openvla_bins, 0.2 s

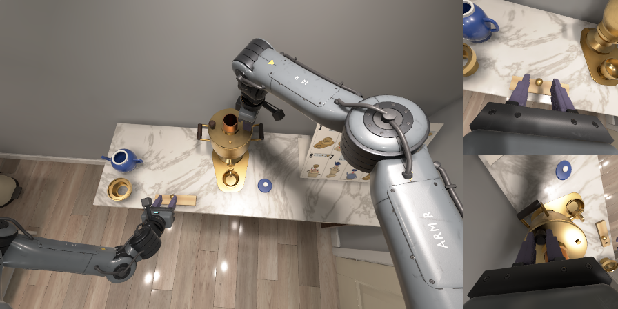R 59 -107 743, 0 36 93, -38 86 -33, 24. L -243 171 814, 3 -40 92, 100 4 -1, 44. Base. Head 5 69. Camera 916, 0 -36 -93

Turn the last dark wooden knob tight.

128 128 128 128 128 128 105 128 128 128 128 128 128 118 128 128 128 128 128
